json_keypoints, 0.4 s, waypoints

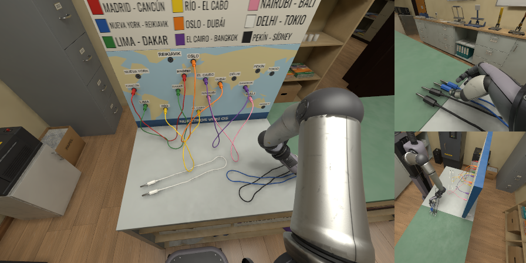R 390 -452 51, 18 -67 -72, -96 -26 0, 11, tips 12 23 105, 13 56 106, 5 37 62, -8 34 55. Base. Head -6 49. Camera 129 -10 609, 66 -6 -75, -10 -99 0
{"arm": {"points": [367.9, -371.5, 136.8, 404.9, -448.3, 50.9, 375.2, -456.4, 50.9], "thumb": [12.4, 22.8, 105.0], "index": [12.8, 56.0, 105.9], "middle": [5.4, 36.5, 62.2], "ring": [-8.2, 33.8, 55.2]}, "base": [0.0, 0.0, 0.000], "head": [-0.100, 0.850]}

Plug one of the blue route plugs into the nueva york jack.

{"arm": {"points": [361.9, -368.3, 121.3, 391.8, -446.3, 34.6, 372.4, -451.2, 34.6], "thumb": [13.0, 34.0, 103.0], "index": [13.7, 44.2, 104.0], "middle": [5.4, 36.5, 61.3], "ring": [-8.2, 33.9, 54.7]}, "base": [0.0, -0.2, 0.000]}
